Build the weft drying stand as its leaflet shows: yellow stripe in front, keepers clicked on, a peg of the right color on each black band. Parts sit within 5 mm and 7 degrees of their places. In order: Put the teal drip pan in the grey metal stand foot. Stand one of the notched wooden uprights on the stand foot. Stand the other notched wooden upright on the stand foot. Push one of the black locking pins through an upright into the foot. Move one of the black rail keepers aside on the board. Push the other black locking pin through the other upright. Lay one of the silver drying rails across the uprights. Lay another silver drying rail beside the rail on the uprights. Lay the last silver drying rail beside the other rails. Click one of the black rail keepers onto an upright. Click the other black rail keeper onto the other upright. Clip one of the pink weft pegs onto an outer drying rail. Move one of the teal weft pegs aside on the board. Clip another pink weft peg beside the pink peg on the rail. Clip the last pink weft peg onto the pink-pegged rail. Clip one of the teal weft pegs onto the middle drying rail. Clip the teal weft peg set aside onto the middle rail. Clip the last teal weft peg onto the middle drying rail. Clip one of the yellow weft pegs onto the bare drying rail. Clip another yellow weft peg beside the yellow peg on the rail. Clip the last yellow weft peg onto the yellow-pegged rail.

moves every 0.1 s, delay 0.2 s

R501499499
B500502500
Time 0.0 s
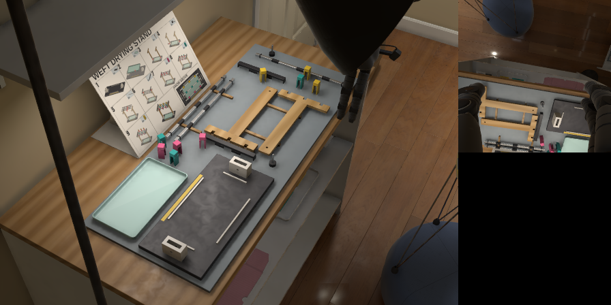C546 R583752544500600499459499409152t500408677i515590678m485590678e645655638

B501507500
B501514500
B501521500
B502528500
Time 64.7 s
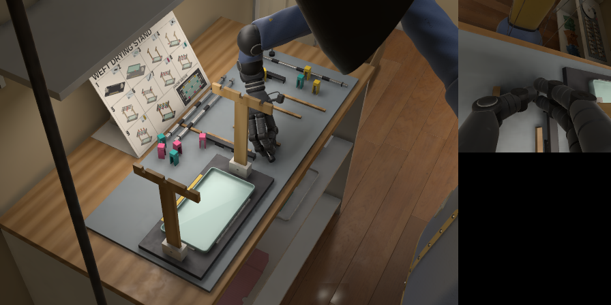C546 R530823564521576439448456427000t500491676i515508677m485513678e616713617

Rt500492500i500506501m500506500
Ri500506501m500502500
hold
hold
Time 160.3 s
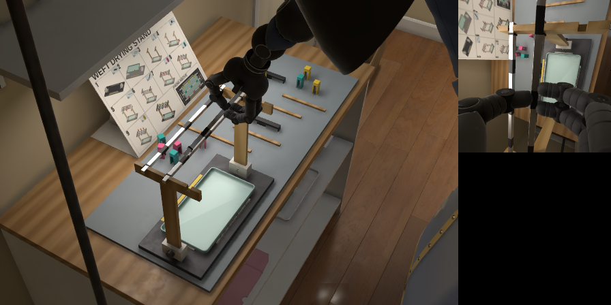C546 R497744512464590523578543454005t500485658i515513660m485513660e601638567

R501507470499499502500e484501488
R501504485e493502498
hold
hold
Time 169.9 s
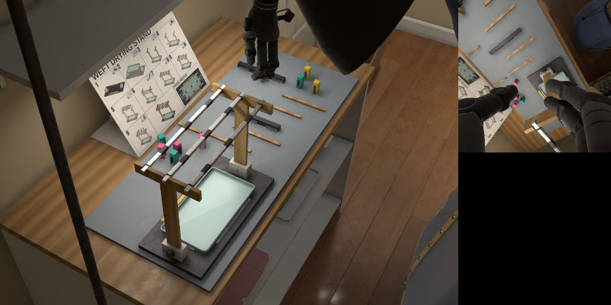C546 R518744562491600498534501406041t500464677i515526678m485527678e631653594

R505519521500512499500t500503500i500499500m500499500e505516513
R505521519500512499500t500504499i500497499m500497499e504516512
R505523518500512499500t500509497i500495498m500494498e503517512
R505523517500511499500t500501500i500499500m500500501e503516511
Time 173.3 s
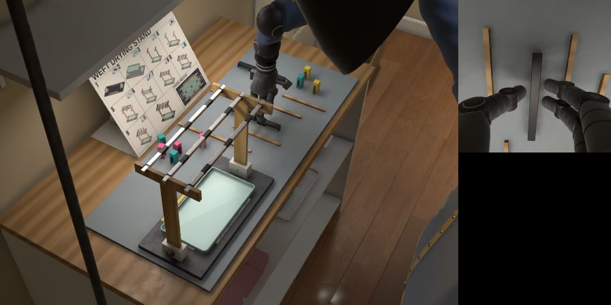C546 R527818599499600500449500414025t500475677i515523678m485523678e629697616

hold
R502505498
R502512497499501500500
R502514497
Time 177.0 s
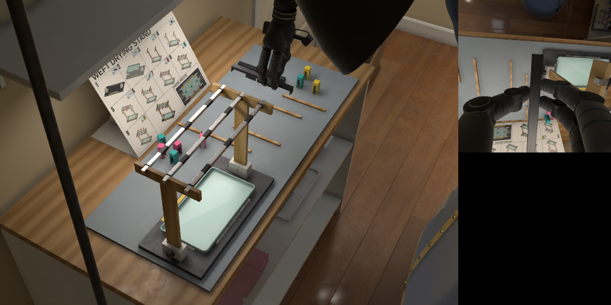C546 R528752559489599488449484416011t500484676i515517677m485517678e641671607

R478475446496500503500e477488487
R474482446496500503500
R471487445496500503500
R469491443496500503500e464495486
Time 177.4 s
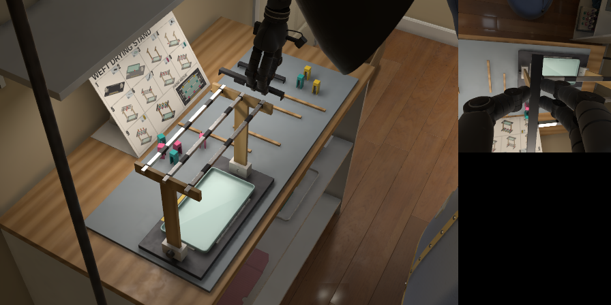C546 R520740537485598484450478416011t500484676i515517677m485517678e634656597

R468494441496499503500e462495483
R467497441496499503500e460497482
R466499443497500503500e458500482
R465502445497500503500e457501480
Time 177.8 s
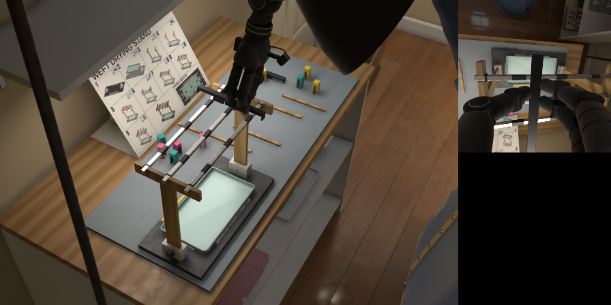C546 R504736510482596479452473417011t500484676i515517677m485517678e614652587

R464504445497500503500e456502478
R463505445497500503500e455504475
R463506446497500503500e456505474
R464506448e458506473
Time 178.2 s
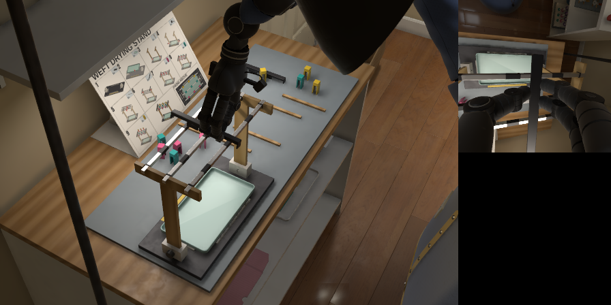C546 R491737491479595477452469418011t500484676i515517677m485517678e599651579

R467507454498500503500e462508476
R474508465498500503500e471510484
R483508476497500503500e481510492
R492504488e491508499
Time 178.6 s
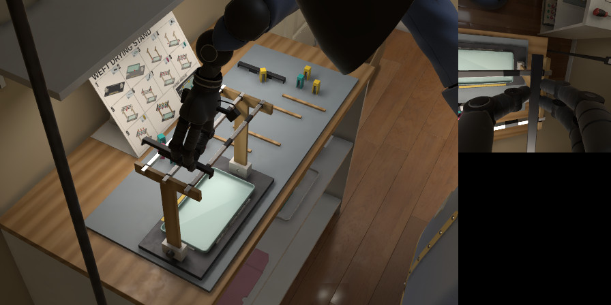C546 R476741471477594474453466419011t500484676i515517677m485517678e581652566

R498501495
hold
hold
hold
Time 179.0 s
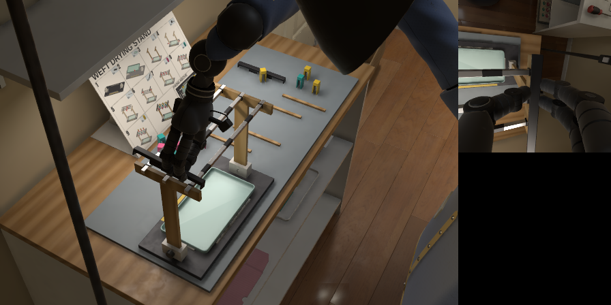C546 R473742467475593472453464419011t500484676i515517677m485517678e577653564

hold
hold
R501500499t500521490i500481492m500481492
hold
hold
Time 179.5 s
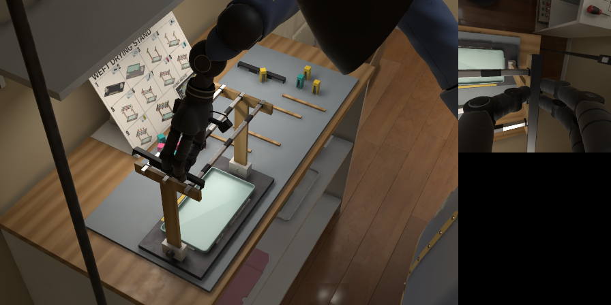C546 R472742467475593472454463419011t500484676i515517677m485517678e577654564

hold
R501500498
R502502497501500500500
R502503497
R502503497501499500500
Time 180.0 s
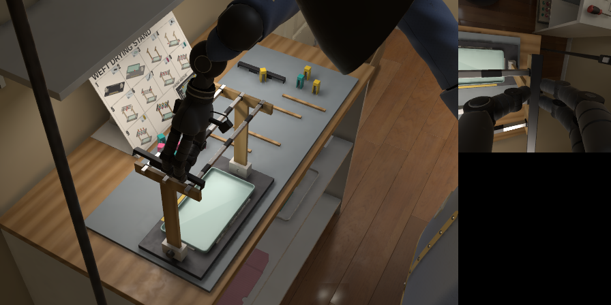C546 R473743467475593472454464419011t500483676i515517677m485517678e576654564

R502503498
R502502498
R501502498
R501502498
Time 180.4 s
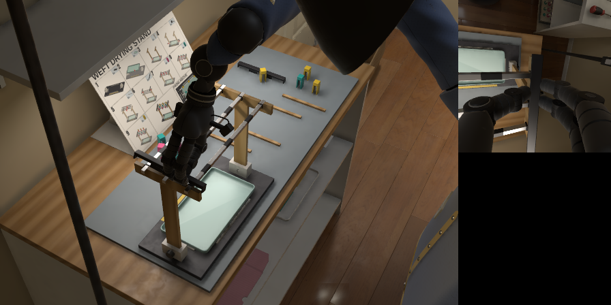C546 R473745467476593473454464419011t500483676i515517677m485517678e576654564

R501502498
R500501499
R500501499
R501502499
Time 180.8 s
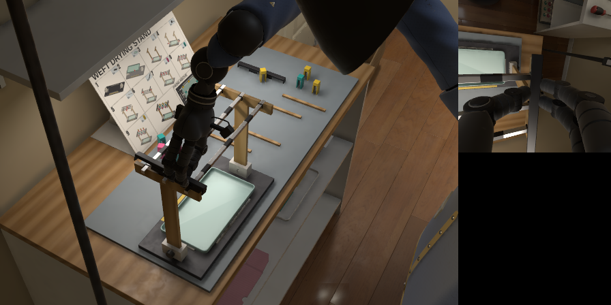C546 R473746467476593473454464419011t500483676i515517677m485517678e575655564

R501503498
R500498498
hold
hold
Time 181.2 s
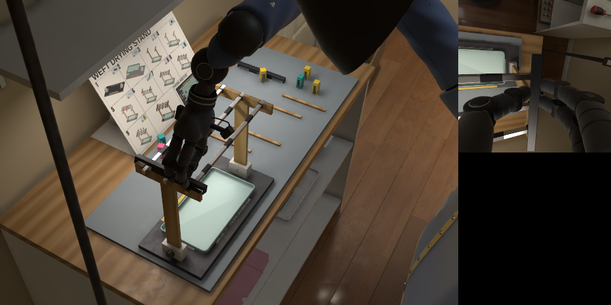C546 R473746467476593473454464419011t500483676i515516677m485517678e575655565

hold
hold
R501499499
hold
R500498499
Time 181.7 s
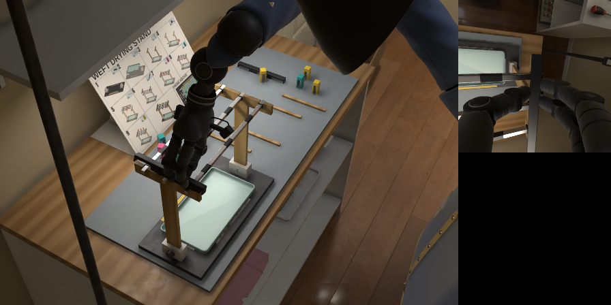C546 R473746467476593473454464419011t500483676i515516677m485517678e575655564

R498498499
R497498500
R497499501
R498499501
R498499500499501499500
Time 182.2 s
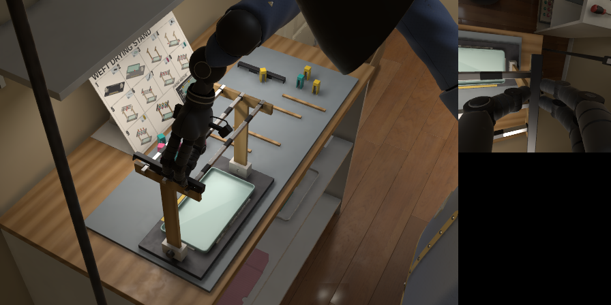C546 R472746467476593473454464419011t500483676i515516677m485517678e575655564

R498500500498501496500
R497500499497500495500
R497500496
R498500494
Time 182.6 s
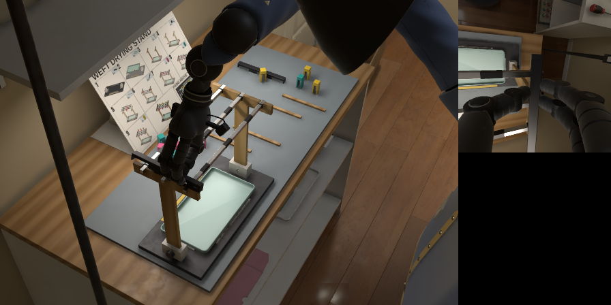C546 R471746468479593471452464420011t500483676i515516677m485517678e573657564

R498499493
R498500493501500499500
R499501494503500498500
R500501496504500497500
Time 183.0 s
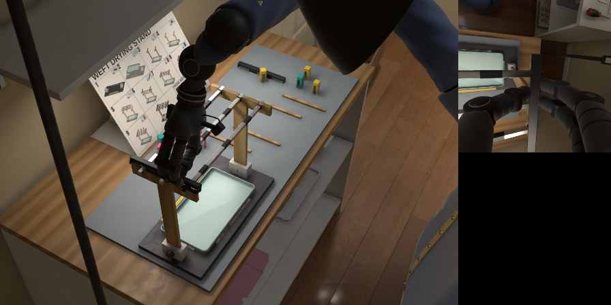C546 R470746466480593470452464420011t500483676i515516677m485516677e571657562

R500500497503500498500
hold
hold
hold
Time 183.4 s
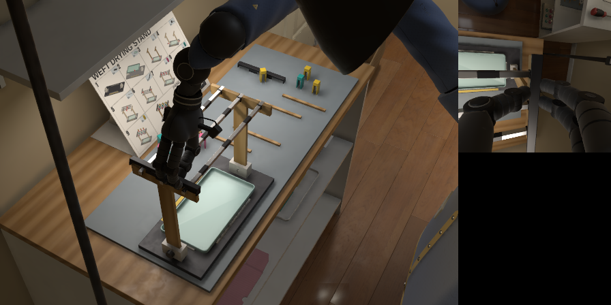C546 R470747466483595473451469419011t500483676i515516677m485516677e570655559

R501501497503500499500
R501501497506500497500
R501501496508500495500e492485471
R501501497509500495500
